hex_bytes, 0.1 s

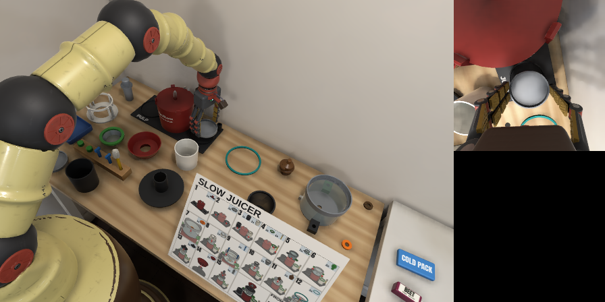R -8 833 795, 0 100 0, 69 1 73, 92. Base. Camera 904, 7 78 63, 100 -9 0

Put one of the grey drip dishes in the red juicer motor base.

81E7FA83D8008008005EB800800800
